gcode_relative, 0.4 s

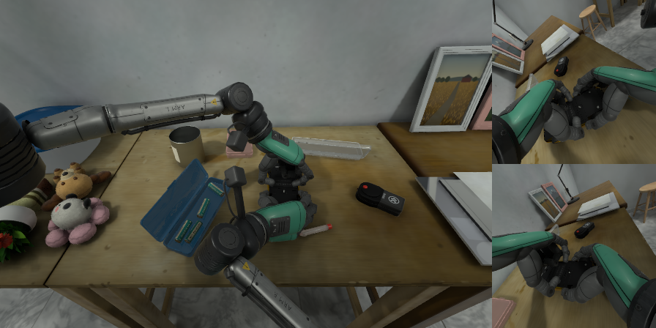R 542 -43 39, 87 -2 -49, -2 -100 0, 63, tips 16 9 124, 21 86 126, 4 90 126, -13 90 122, -28 83 109. L 560 -41 49, -8 -1 -100, 1 100 -1, 22, tips 16 -21 107, 16 -73 108, 6 -43 74, -10 -40 66, -21 -39 60. Base. Head 5 25. Camera 223 7 417, 74 7 -67, 8 -100 -2

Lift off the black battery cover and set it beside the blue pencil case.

T1 G91 G1 X0.0 Y0.0 Z0.0 A0.0 B0.0 C0.0 S48.2
T2 G91 G1 X-1.2 Y-2.5 Z-13.3 A0.1 B-1.0 C1.0 S22.3
